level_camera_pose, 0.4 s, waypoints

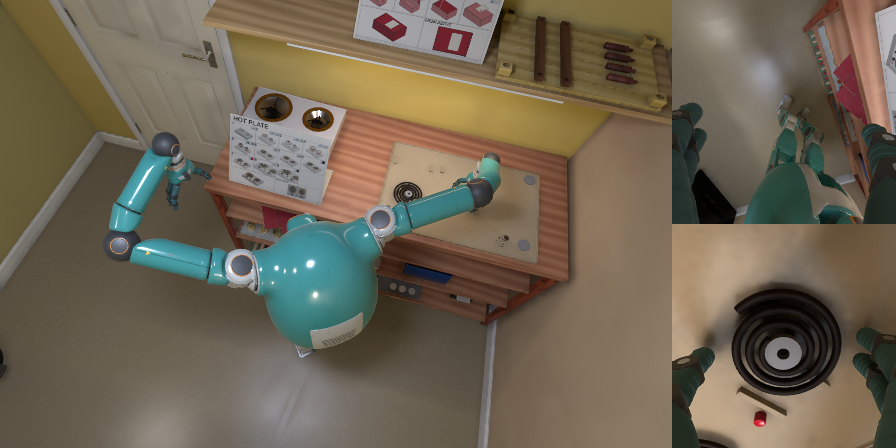R 604 1416 879, -11 99 -8, 50 -1 -86, 117, tips 0 -68 146, 12 66 147, -12 66 146. L -447 1116 702, 0 100 0, 66 0 75, 126, tips 0 75 145, 12 -74 147, -12 -74 147. Base. Camera 2313, 3 89 46, 100 -3 0
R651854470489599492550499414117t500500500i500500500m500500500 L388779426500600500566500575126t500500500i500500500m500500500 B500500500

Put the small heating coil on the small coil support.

R651854470490599493550499414101t500508500i500492500m500492500 L388779426500600500567500574126
